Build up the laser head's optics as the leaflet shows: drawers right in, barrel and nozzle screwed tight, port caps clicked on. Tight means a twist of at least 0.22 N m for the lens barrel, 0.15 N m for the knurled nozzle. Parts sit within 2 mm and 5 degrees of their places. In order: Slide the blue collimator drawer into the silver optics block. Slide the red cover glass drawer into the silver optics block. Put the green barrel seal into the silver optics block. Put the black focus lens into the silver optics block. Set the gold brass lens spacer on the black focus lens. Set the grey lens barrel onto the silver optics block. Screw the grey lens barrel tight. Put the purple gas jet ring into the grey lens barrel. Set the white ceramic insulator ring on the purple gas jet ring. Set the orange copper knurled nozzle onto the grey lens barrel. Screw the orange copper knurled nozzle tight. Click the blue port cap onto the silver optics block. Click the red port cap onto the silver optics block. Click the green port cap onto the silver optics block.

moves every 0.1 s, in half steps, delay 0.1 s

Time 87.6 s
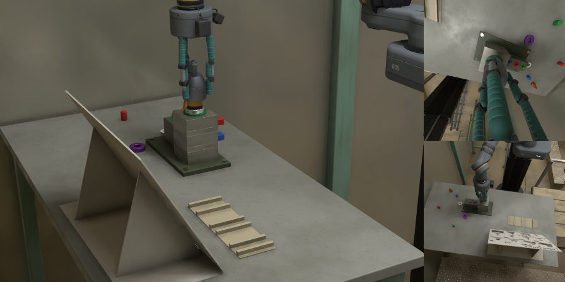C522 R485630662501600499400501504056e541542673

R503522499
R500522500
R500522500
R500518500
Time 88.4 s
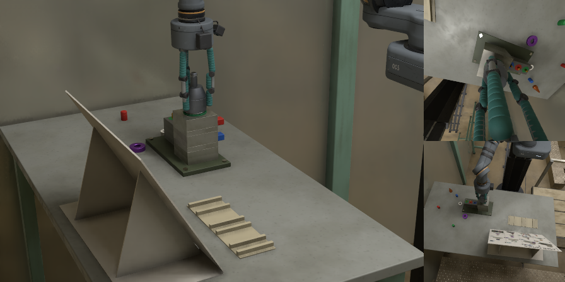C522 R485637662500600500400500504056e541545673

R500504500500586500500
R500504500500602500500e505510503
R500504500500602500500
R500504500500604500500
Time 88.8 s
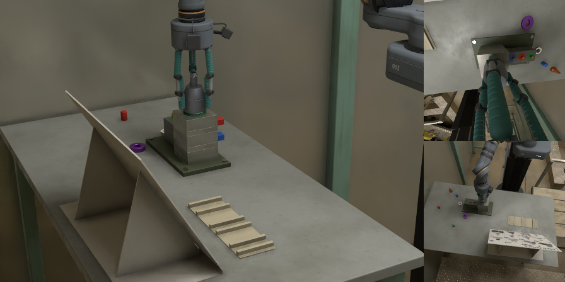C522 R485637662500600500415500553056e541545673

R500504500500604500500
R500504500500602500500
R500504500500604500500e499512502
R500504500500602500500
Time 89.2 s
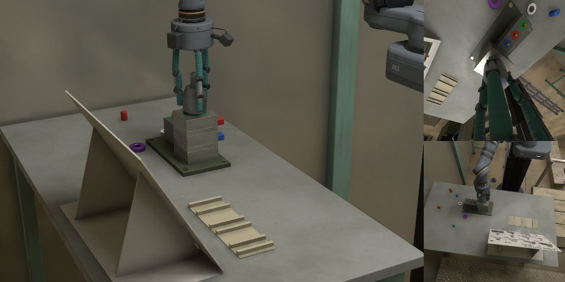C522 R485637662499600500477500597056e541546673

R500504500500602500500
R500504500498604499500
R500504500498604499500e499516504
R500504500498602499500
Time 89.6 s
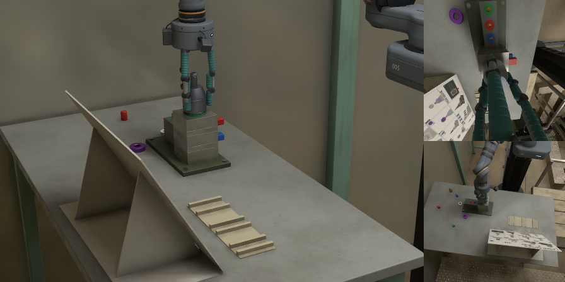C522 R485637662499600500552501585056e542547674

R500504500498602499500
R500504500499604497500
R500504500498604499500
R500504500500602500500e499516502
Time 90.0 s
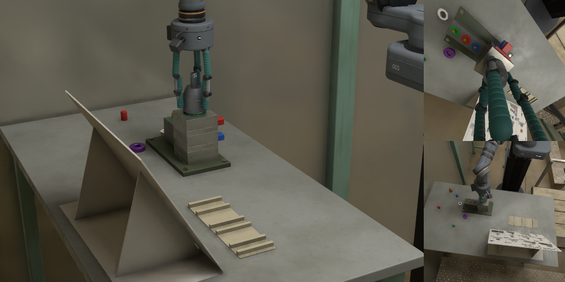C522 R485637662500600500597500523056e542549674

R500504500500602500500
R500504500500602500500
R500504500500602500500
R500504500500600500500
